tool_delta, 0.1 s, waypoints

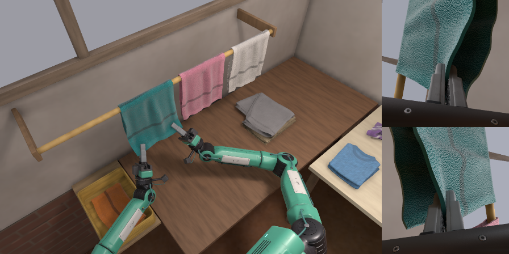R -114 904 782, -69 -69 22, 45 -65 -61, 4. L -239 912 677, -1 -69 73, -45 65 61, 3. Base. Camera 1258, -3 76 65, 100 4 0

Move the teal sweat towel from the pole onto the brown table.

R514538471527500514502 L511456478473499487497 B500499500
